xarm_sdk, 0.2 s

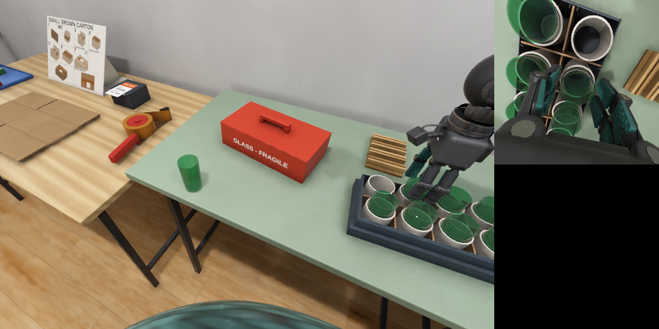R 551 -258 109, 0 0 -100, 99 -13 0, 56. Base. Camera 129 20 498, 68 19 -70, 26 -96 0
arm.set_servo_cartesian([550.8, -258.5, 108.8, -180.0, 0.0, 82.3])
arm.set_gripper_position(428)
base.move(0.0, 0.0, 0.0)

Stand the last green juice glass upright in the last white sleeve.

arm.set_servo_cartesian([549.8, -249.0, 146.5, -180.1, -0.1, 82.3])
base.move(0.1, 0.0, 0.0)
